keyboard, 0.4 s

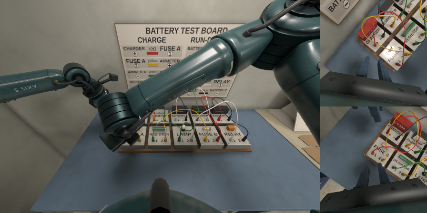R -116 316 230, -19 89 41, 68 -18 72, 25. L -201 319 377, 27 92 27, 48 11 -87, 25. Base. Head 0 38. Camera 469, 0 62 79, 100 0 0

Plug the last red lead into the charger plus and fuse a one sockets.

esc
